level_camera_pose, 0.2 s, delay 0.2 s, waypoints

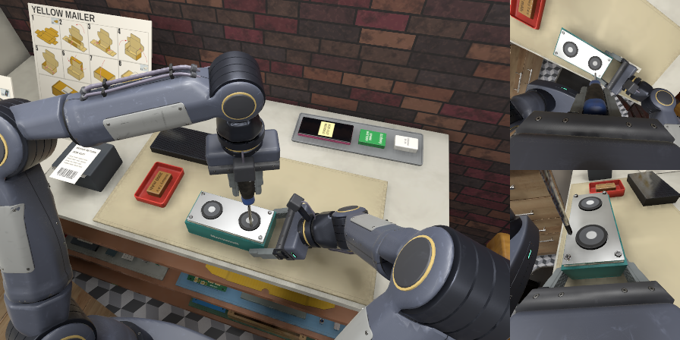R -12 716 373, -77 58 27, 33 0 94, 90. L -35 503 354, 0 100 0, 100 0 7, 29. Base. Camera 1542, -3 79 61, 100 4 0
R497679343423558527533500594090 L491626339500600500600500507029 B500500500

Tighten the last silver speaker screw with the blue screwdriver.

R497679343423557527533500594080 L491626339500600500599500511000
